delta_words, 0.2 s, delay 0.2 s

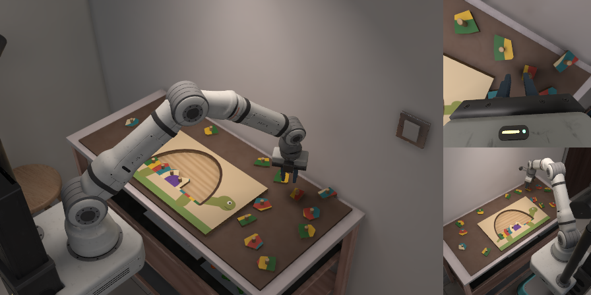R 191 1191 1266, 3 99 12, 97 0 -24, 26. Base. Camera 2068, -2 64 77, 100 3 0

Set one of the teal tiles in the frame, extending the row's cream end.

R right 110 down 1 near 14 tipaway 2 cw 26 tipright 2 B500500500
